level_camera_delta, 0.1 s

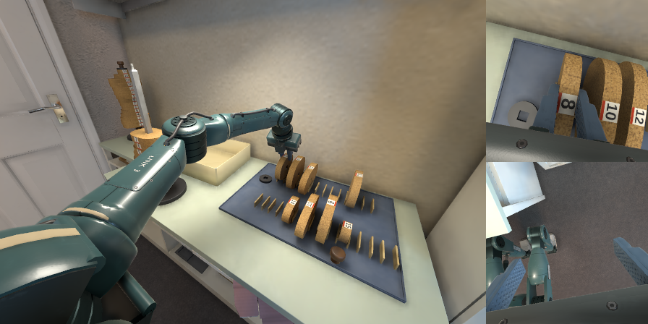R 449 204 -68, 0 100 0, 83 0 -56, 110. L 171 311 631, 28 87 42, 84 0 -55, 21. Base. Head 34 28. Camera 425, 0 47 88, 100 0 0

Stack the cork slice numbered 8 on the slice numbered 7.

R500500500 L487456499502495493495 E501500
